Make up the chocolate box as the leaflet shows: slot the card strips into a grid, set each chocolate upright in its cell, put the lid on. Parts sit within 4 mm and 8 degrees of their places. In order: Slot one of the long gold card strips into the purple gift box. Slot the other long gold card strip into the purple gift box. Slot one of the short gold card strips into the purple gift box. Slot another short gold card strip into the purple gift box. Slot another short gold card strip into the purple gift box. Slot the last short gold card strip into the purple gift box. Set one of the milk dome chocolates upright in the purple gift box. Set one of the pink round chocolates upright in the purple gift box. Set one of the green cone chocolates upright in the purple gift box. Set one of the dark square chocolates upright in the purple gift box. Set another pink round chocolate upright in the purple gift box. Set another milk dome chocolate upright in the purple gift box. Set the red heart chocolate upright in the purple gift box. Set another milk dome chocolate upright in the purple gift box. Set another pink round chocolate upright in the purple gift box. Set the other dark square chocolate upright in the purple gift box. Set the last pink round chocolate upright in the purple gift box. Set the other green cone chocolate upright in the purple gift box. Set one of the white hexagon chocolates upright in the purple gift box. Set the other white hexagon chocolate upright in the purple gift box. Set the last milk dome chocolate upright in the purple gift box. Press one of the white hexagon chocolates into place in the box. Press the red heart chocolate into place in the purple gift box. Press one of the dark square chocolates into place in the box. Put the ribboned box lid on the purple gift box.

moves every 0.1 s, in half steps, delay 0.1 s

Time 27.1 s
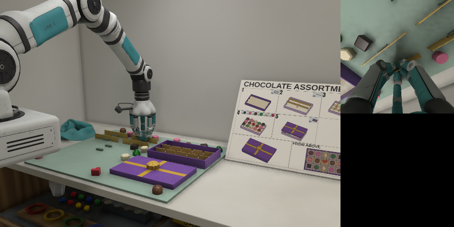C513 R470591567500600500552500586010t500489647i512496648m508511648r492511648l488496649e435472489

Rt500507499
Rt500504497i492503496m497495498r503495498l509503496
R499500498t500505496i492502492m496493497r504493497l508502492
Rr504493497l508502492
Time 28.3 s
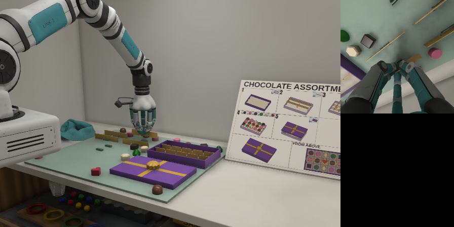C513 R471583566500600500554500584008t500490646i510497648m507511647r493511647l490497648e435466486

R556490439500540500500l506504496
R567494428500554500500i494504496
R572498420500564500500
R572498420500570500500
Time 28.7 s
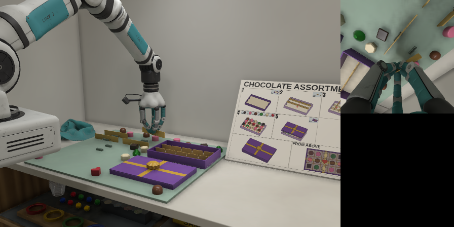C513 R481582555500600500574500567008t500490646i510497648m507511647r493511647l490497648e439463481

R572498420500574500500
R573496420500574500500i495504496
R573498420500574500500
R572498420500574500500t500503498l505504496
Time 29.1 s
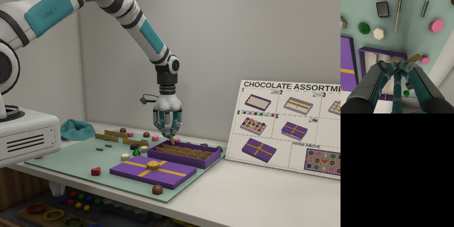C513 R499581537500600500599500513008t500490646i510497647m507511647r493511647l490497648e448459471

R572498420500570500500i495504497
R572498420499564498500
R565498428499554498500
R555500437500540500500
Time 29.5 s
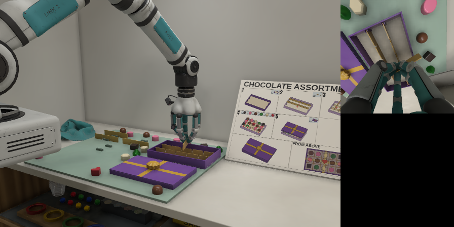C513 R515581520500600501593500463008t500490646i510497647m507511647r493511647l490497647e455458463

R536502459500524500500l505505497
R519502478498510501500
R506500492498504499500t500502498i496505497
hold
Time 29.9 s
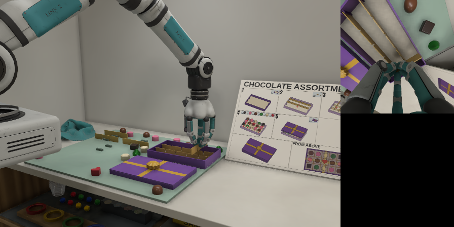C513 R522582513500600500586501450008t500490646i510497647m507511647r493511647l490497648e458459461

hold
hold
hold
hold
Rl504505497
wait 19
R501500498502498499500
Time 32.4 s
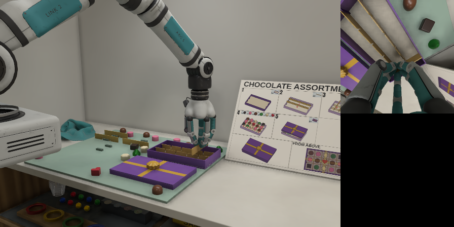C513 R522582513500600500586500449008t500489645i510497647m507511647r493511647l490497648e458459461

R501504498502496499500i497505497
R501510498
R499514498
R499516498
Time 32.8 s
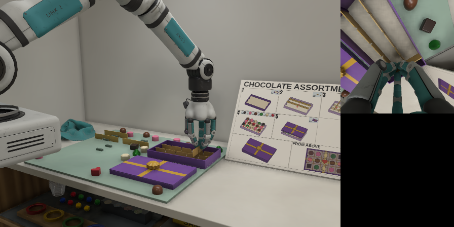C513 R522584513501600501587500450008t500489645i510497647m507511647r493511647l490497648e459460461

R498516499
R499512498t500502499
R499506498
hold
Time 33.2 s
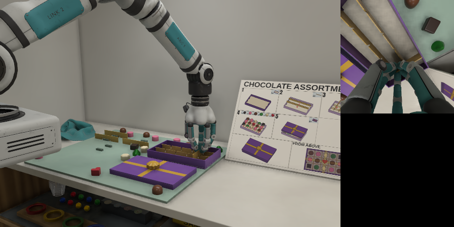C513 R522587513500600500587500450008t500489645i510497647m507511647r493511647l490497648e459461462

Rl503505497
Rt500499499i500504498m498497498r501497498l500504498
Rt500494500i507502499m501501499r499501499l493502499
R499496498t500490501i511501501m503503500r497503500l489501500
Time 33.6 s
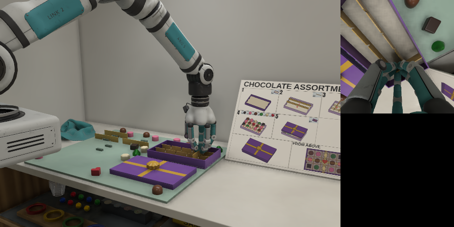C513 R522587513501600501587500450011t500487645i512497646m507512647r492512647l488497647e459461462

R499494498t500492501i509500501m503503500r497503500l490500500
R499490498t500496501i506498501m503502500r497502500l493498501
R499488498i502497500m503501500r497501500
Rt500501500i500499499m501500500r499500500l501499500
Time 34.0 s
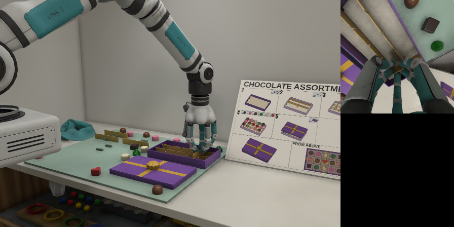C513 R522586513501600501587500450022t500480646i520496647m511515647r489515647l479496647e459461462

Ri499500500
Rt500501500i498500500l502500500
Rl502499500
R498496499
R490486503500496500500
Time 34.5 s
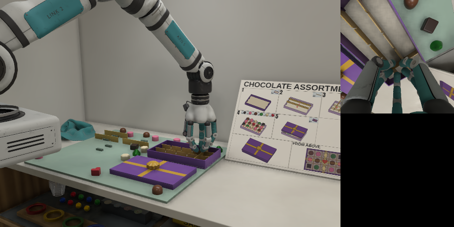C513 R522585513501600501587500450021t500481646i518495647m511515647r489515647l482495647e459460462

R482478511500492500500t500499501i501499500m501501500r499502500l499499500
R458480528500478500500
R434488545500462500500
R416494556500442500500m500501500
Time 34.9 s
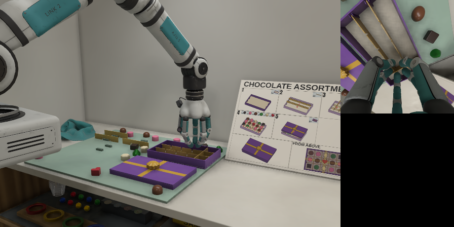C513 R514582519501600500594500465024t500480647i519494647m512516647r488516647l481494647e454457464

R409496560500430500500
R405498563500424500500
R405498563501422502500
R407498563501420502500
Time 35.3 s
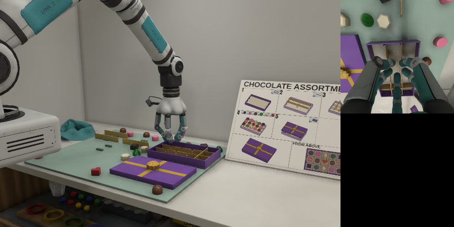C513 R494582532500600500598499519024t500480647i519494647m512516647r488516647l481494647e445454470

R407498563500420500500
R407498563500422500500
R407498561501426502500
R414498557501438502500
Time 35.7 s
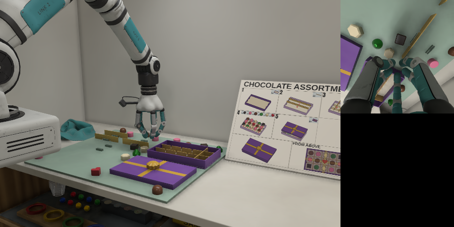C513 R476582544501600500576500565024t500480647i519494647m512516647r488517647l481494647e437454475

R425498552501452502500
R449500535502470501500
R473502516502486499500
R490500503500496500500
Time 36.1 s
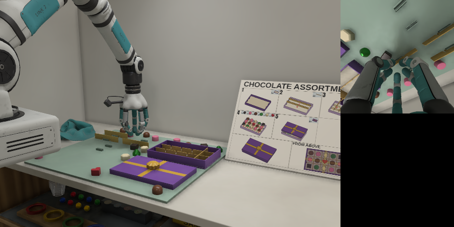C513 R462582554500600500552500585024t500480647i519494647m512516647r488517647l481494647e430456480

hold
hold
R501504498
R499514498
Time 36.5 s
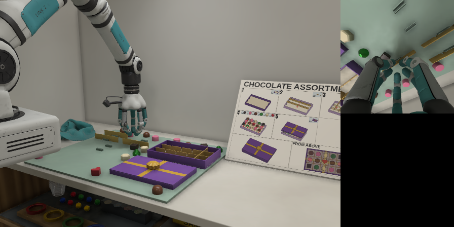C513 R461583554500600500552500586024t500480647i519494647m512516647r488517647l481494647e430456481

R499528498
R499538498t500503500i497500500m499499500r501499500l503501500
R501534496t500506500i494501500m497496500r503496500l506502500
R501520496t500506499
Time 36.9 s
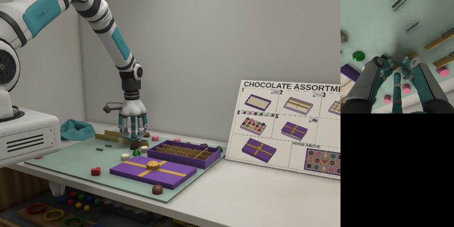C513 R461589554500600500552500585022t500481647i518494647m511516647r488516647l482494647e431459483

Rt500506499i494502499m497496500r503496500l506502499
R499500498t500506500i494502499m497495500r503496500l507502499
Ri494502500m497495500r503496500
Rt500505500i494502499m500499499r501499499l506502499
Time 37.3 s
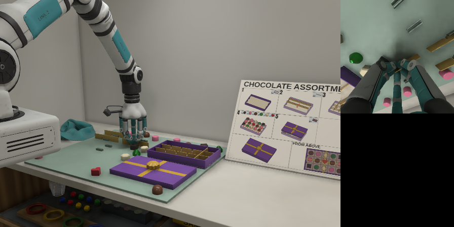C513 R461591554500600500552500585011t500489647i512496647m508512648r491512647l488496648e431461484

Rt500507499i492503501m500500499r500500499l508503501
Ri491503501l509503501
Rt500505497i492502495m495493497r504493497l507502495
Rt500505496i493502493r505492497l507501493
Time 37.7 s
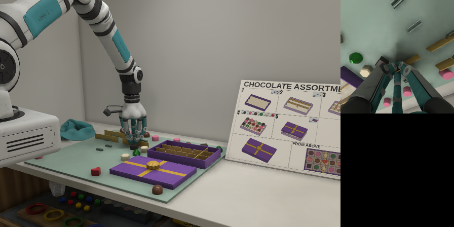C513 R461591554500600500552500585010t500491649i510498651m508513648r491513647l491498651e431461484

R501498498m495492496l506501493
R501488498r504494497
R499474496
R501458496502502499500t500504497i494503496l506503496
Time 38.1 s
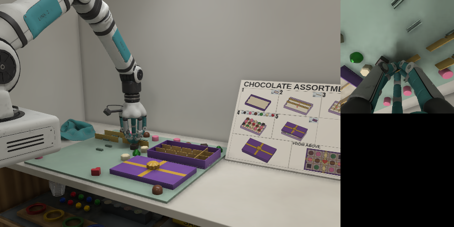C513 R461589554500600500552500585007t500491647i510497648m507511647r493511647l490497648e431460483

R506450492502508499500m497494497
R524460483500520500500
R542480470499536502500
R564494454501556502500l505503496
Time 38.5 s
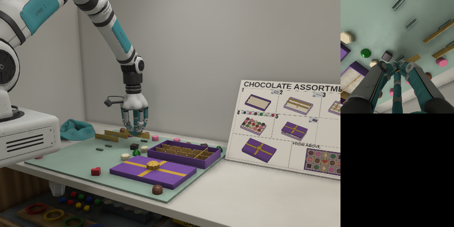C513 R466582551500600500564500577007t500490647i510497648m507511647r493511647l490497648e432455479

R579496441500570500500
R588496435500576500500t500504498i495503496
R590496434500578500500
R592498434500578500500
